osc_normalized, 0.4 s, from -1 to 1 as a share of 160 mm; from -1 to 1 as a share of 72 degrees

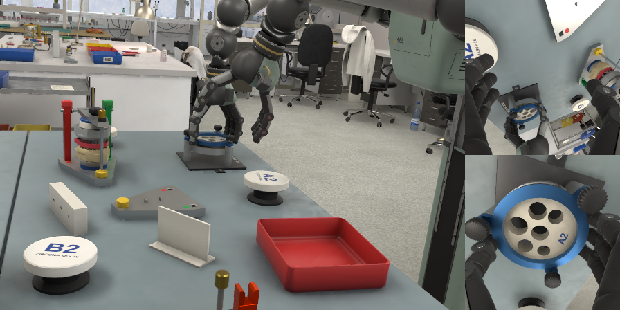R 596 -40 927, 1 -1 -100, -86 -50 0, 102, tips 0 -62 145, 23 54 147, 0 57 147, -23 50 147. L 599 230 1034, 35 -22 -91, 93 1 36, 109, tips 0 64 145, 23 -63 146, 0 -63 146, -23 -63 146. Base. Camera 737 1217 1241, -15 -95 -27, -99 13 8

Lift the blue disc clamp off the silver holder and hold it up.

[-0.002, 0.004, 0.052, 0.000, 0.000, 0.000, -0.38, 0.000, 0.000, 0.000, 0.000, 0.000, 0.000, 0.000, 0.000, 0.000, 0.000, 0.000, 0.000, 0.000, 0.000, 0.000, 0.000, 0.000, 0.000, -0.73, 0.000, 0.000, 0.000, 0.000, 0.000, 0.000, 0.000, 0.000, 0.000, 0.000, 0.000, 0.000, 0.000, 0.000, 0.000]
